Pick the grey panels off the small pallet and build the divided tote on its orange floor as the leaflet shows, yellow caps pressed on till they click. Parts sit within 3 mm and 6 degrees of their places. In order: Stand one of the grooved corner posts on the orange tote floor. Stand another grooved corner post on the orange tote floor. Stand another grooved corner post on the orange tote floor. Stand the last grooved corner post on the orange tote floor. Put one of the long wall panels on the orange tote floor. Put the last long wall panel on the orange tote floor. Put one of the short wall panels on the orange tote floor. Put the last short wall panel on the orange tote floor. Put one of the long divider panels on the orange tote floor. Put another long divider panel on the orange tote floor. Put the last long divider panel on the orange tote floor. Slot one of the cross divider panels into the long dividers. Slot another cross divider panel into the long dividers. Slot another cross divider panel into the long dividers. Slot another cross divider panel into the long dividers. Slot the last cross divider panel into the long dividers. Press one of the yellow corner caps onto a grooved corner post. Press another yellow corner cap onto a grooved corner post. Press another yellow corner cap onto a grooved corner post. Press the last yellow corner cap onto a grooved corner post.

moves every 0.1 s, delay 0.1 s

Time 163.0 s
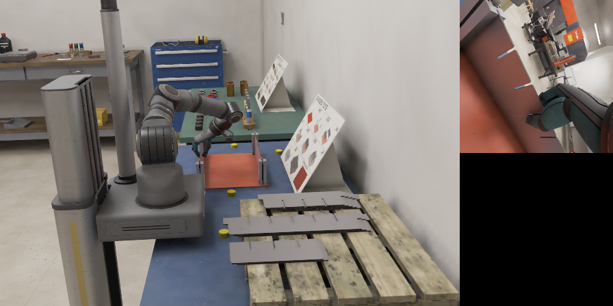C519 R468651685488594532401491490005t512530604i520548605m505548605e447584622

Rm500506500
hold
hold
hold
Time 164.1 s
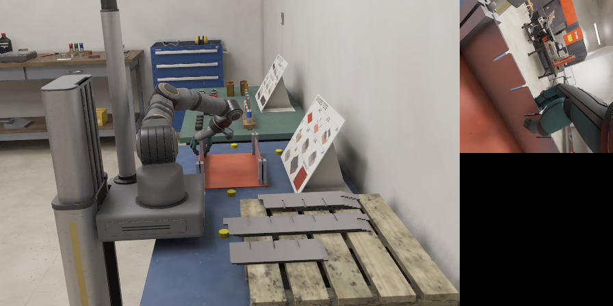C519 R468646685489594533401492489018t513524604i520554605m505555605e447581621

R509460483512479493500
R515466473517471490500e496474489
R522472459521464489500e496468485
R528475447522462488500e498461480
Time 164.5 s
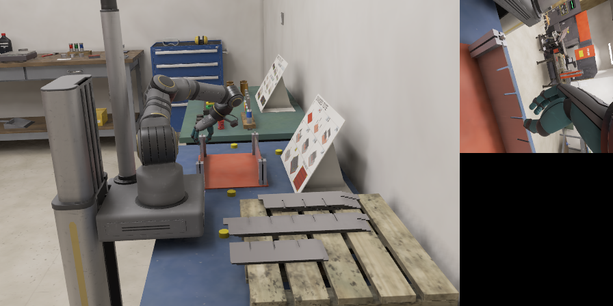C519 R471635680488590542406503467018t513524604i520554605m505555605e445576619

R531477437521463488500e499459477
R533480432519465488500e499462475
R534483429517469489500
R533485427516472489500
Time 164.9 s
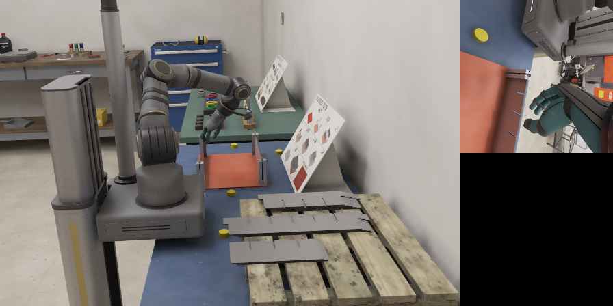C519 R482627658478579558430529434018t513524604i520554605m505555605e444560610

R532486426514476490500
R531487425513479490500
R530489425511482490500
R529491424510485489500
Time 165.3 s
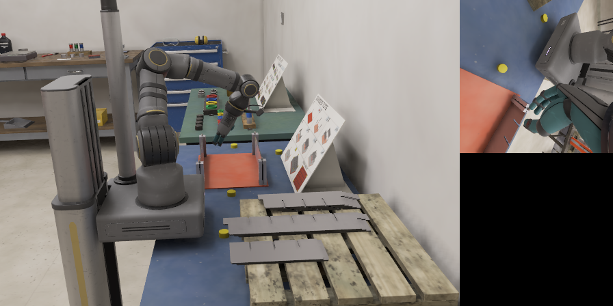C519 R491623638472572563450545426018t513524604i520554605m505555605e444553604

R527492424509489489500e501481476
R525493423509491489500e502484478
R524493423508495489500e503486479
R522494422507497489500e505487479
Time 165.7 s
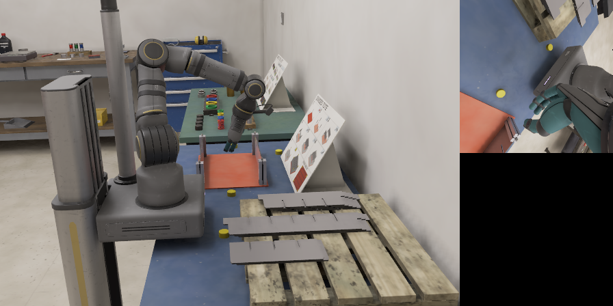C519 R500620611473568569467560427018t513524604i520554605m505555605e445545593

R520495421507501489500e506489481
R517497421506504489500e508491483
R514498420506508489500e510492485
R512499420505511488500e512492485
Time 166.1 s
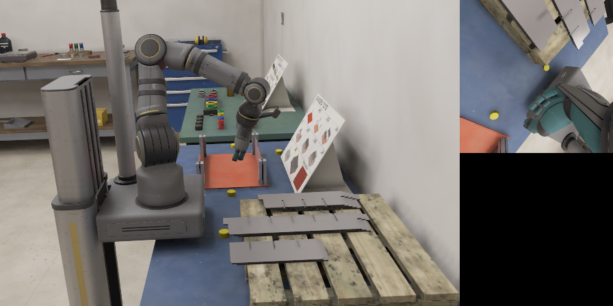C519 R506618589481565574472569433018t513524604i520554605m505555605e447542589

R509500419505515487500e514492483
R505501419505519487500e514492480
R501503419505524487500e514492477
R497504419505528486500e513492473
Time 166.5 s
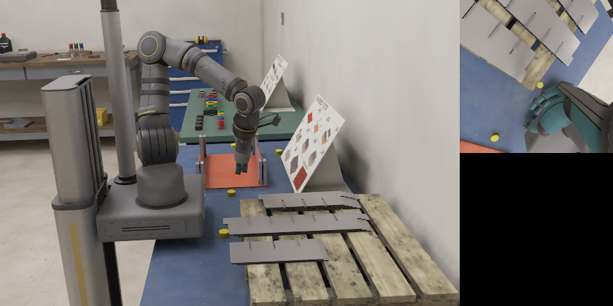C519 R509618560507560580471578444018t513524604i520554605m505555605e452539581

R493506420505532485500e511492470
R489508421506536484500e508492467
R485509423506539483500
R481511426507542482500
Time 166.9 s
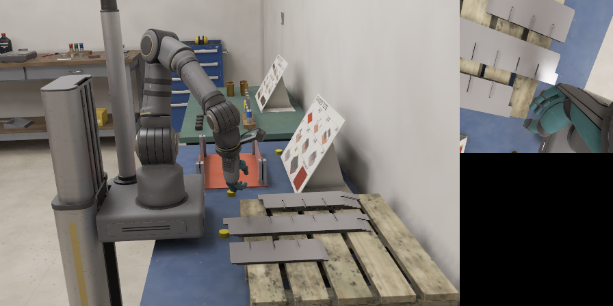C519 R508620538540551576468586460018t513524604i520554605m505555605e455537573

R478512429507543481500
R476514433508544480500
R474515436508543479500
R473515440508542478500
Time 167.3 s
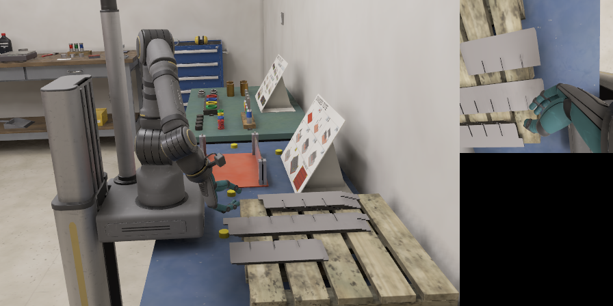C519 R501623512584528547476596485018t513524604i520554605m505555605e453535556

R473514446507538479500
R476513454506533482500
R481510465504525486500
R487507475503518490500
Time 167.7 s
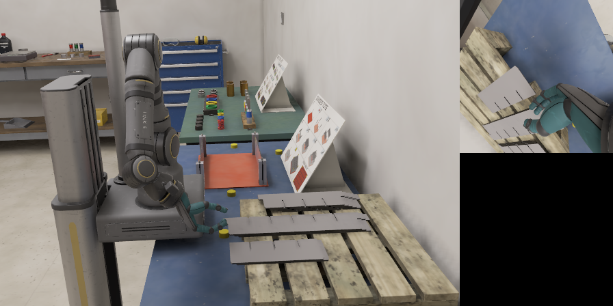C519 R494627497598507517493600498018t513524604i520554605m505555605e449536545

R493504485502511494500
hold
hold
hold
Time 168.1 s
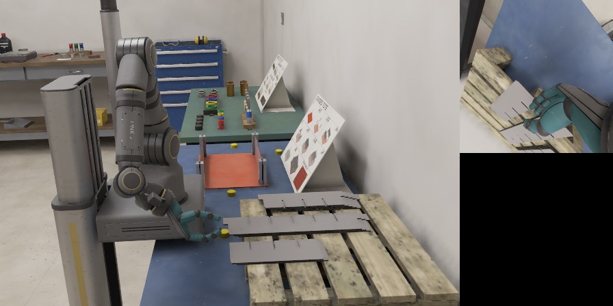C519 R492628492600500504500600500018t513524604i520554605m505555605e446538539

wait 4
R502501501
hold
hold
R501500500
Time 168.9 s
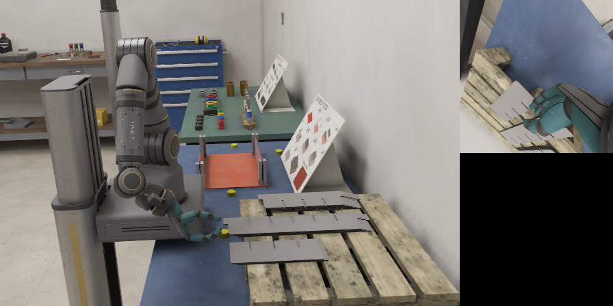C519 R492628492600500504500600500018t513524604i520554605m505555605e446538539

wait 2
R501509500
R502519500e491507482
R504531500
R505536500
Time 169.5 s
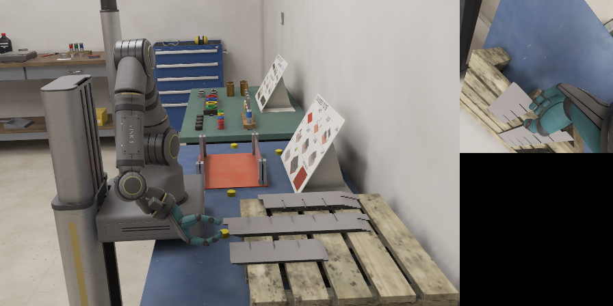C519 R492631492600500504500600500018t513524604i520554605m505555605e445539537

R509533501
R513526501
R516516501
R516508501
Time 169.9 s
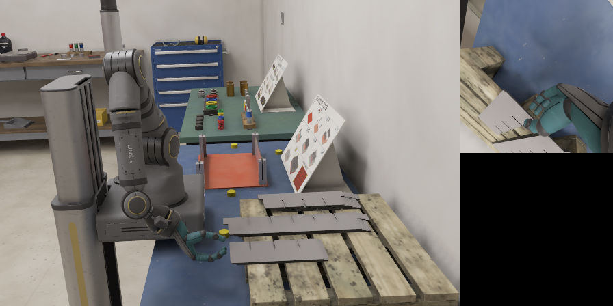C519 R496642492600500504500600500018t513524604i520554605m505555605e441545525

R512503501
hold
hold
Rt500502500i500499500m500497500
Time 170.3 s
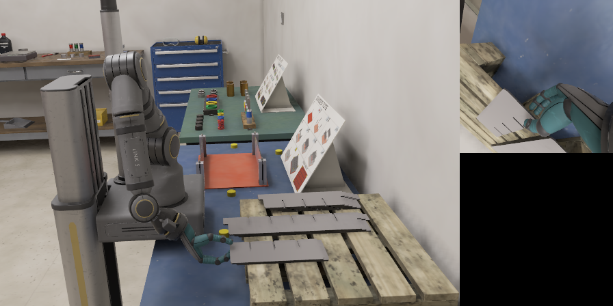C519 R498643492600500504500600500018t513524604i520554605m505555605e442545524

Rt500504500i500496500m500495500
Rm500495500
Rt500504500i500496500m500495500
Rt500503500i500496500m500495500
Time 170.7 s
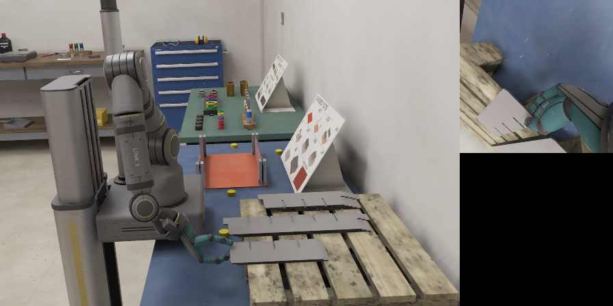C519 R498643492600500504500600500010t513528604i520551605m505550605e442545524

Rt500503500i500496500m500495500
Rt500503500i500496500m500495500
Rt500504500i500496500m500495500
Ri500496500m500500499
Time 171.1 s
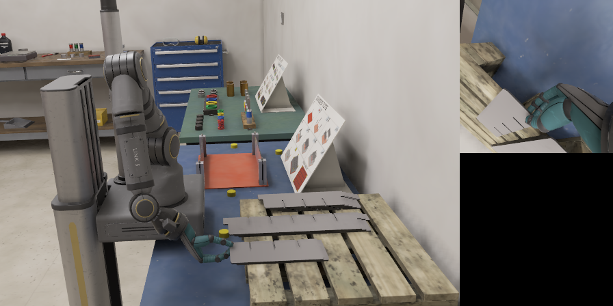C519 R498643492600500504500600500002t513531604i520546605m505545606e442545524

Rt499500500m500498499
Rt500505498i499498499m500495498
Rt501511496i499496498m499492497
Rt502516494i498494497m499491496
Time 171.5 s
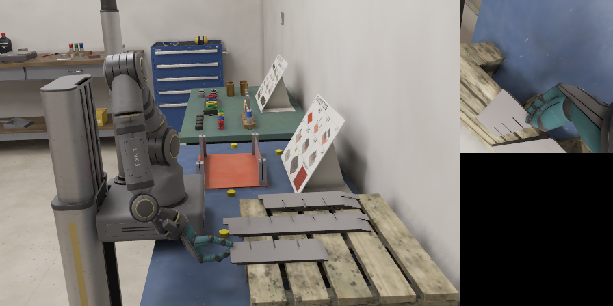C519 R498643492600500504500600500000t513532604i520544605m506544606e442545524

R498500500
R496500500m499491495
R494500500
R494499499t501511496i499496498m500493497
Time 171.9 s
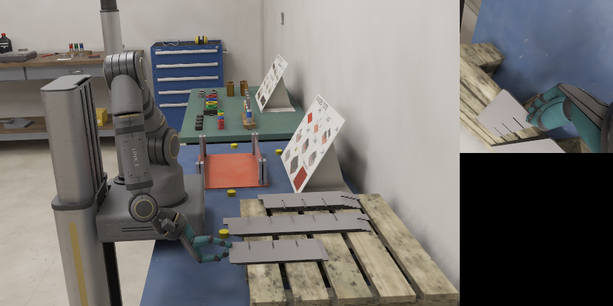C519 R497643492600500504500600500000t513533604i519544605m504543606e442545524

Rt501504499i500499500m500498499
R498500500t500499500i500501500m500501500
Rt500499500i500501500m500501500
Rt500498500i500502500m500502500
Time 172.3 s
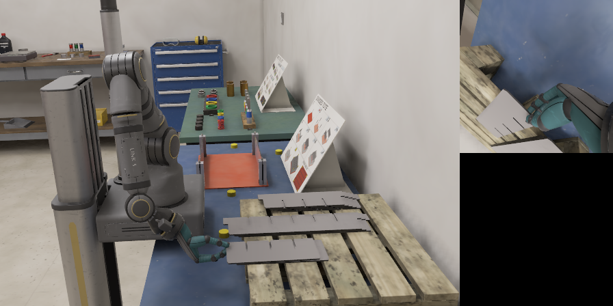C519 R496643492600500504500600500001t513531604i519545605m505545606e442545524

Rt500498500i500502500m500502500
Rt500496500i500504500m500504500
Rt500497500m500504500
Ri500503500m500505499
Ri501502500
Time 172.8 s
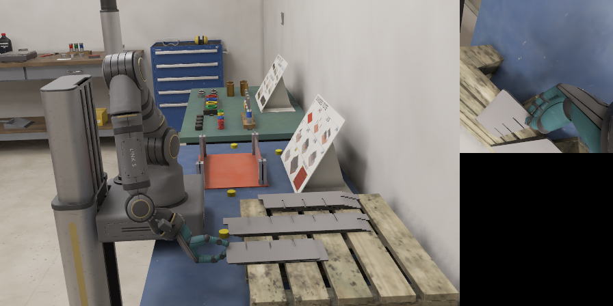C519 R496643492600500504500600500008t513528604i519549605m505549606e441545524

Ri501502500
R504499500
R507499500t500503500i500498500m500497500
R507500500t500505500i500496500m500495500
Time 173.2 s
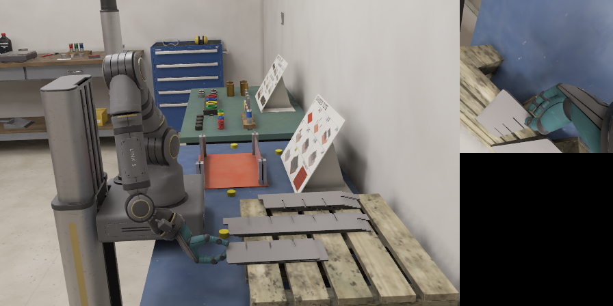C519 R496643492600500504500600500011t513528604i520551605m505552605e442545524

R505500500
Rt500504500i500496500m500495500
Rt500504500i500496500m500495500
Rt500499500i500496500m500495500
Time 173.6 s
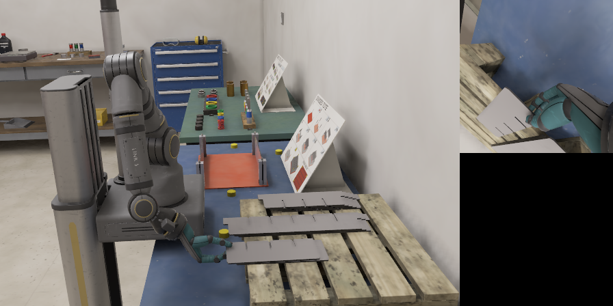C519 R498643492600500504500600500003t513532604i520547605m505547605e442545524

Rt500501500i500496500m500499500
Rt501507498i499498499m500497498
Rt501514495i498497498m500495497
Rt502518493i498494497m499493496
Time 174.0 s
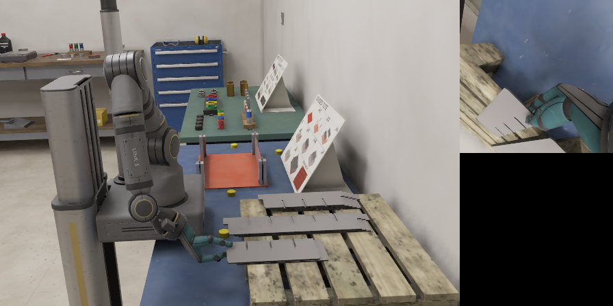C519 R498643492600500504500600500000t513532605i521544606m505545606e442545524

Rt502516493
Ri499493497m499492496
hold
Ri498493497
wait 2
R500500503500496500500
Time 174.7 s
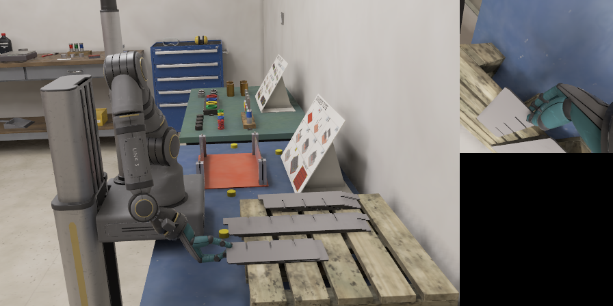C519 R498643492600500504500600500000t513534604i520545605m505545605e442545524

R500500507500493500500
R500498509502492500500
R501496508505493500500
R501492505512496501500
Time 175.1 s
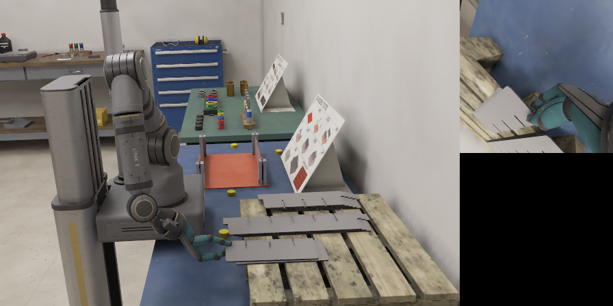C519 R498643494599500510500600501000t513534604i520545605m505545605e442545524

R501487502519500502500
R501483499526503503500
R501481496530505504500
R501481494533506503500
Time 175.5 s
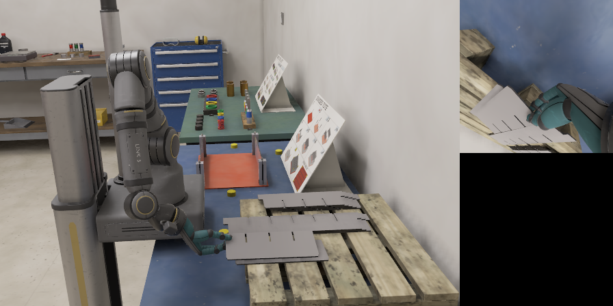C519 R498638495600500509498596527000t513534604i520545605m505545605e445544525

R501482493533505503500e500504493
R501483491534504502500e498508487
R501483489534502502500t501515494m500491495e497512482
R501485486534500502500
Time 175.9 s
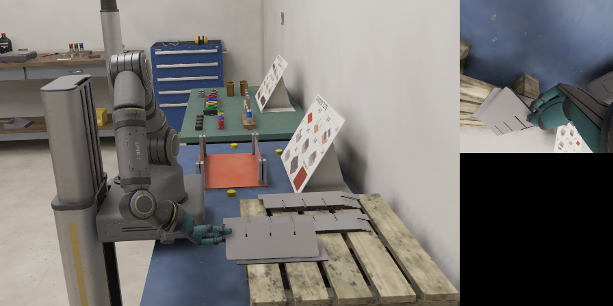C519 R498633492600500505497582556000t513534604i520545605m505545605e445545524

R502487485534500502500
R502489484534500502500
R502490483534500501500
R501492482534500501500
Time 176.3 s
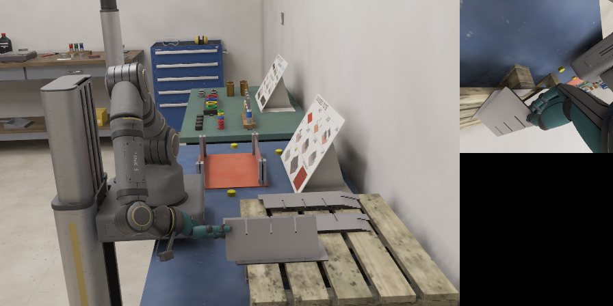C519 R498628487600501504496555583000t513534604i520545605m507544605e445551516

R502493482534500501500
R502495482533500501500
R502497483530500501500
R501499486524500501500
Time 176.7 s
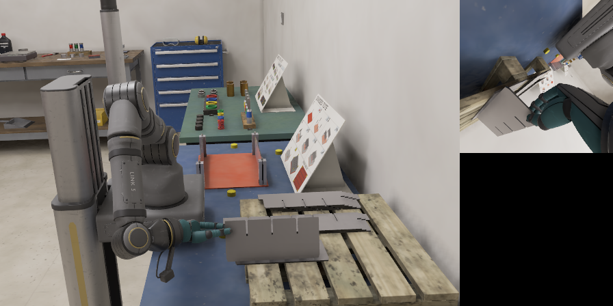C519 R498626481600500505495516599000t513534604i520545605m507544605e445562506

R501500489518500501500
R501500494
hold
R501500499502501500500
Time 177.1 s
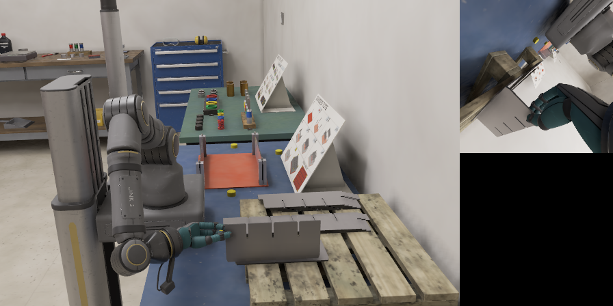C519 R498626478600500505495501600000t513534604i520545605m507544605e445566503

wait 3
Rt501508498i499497499m499496498
Rt501500500i500499500m500499500
Rt500499500i500501500m500501500
Rt500499500i500502500m500502500
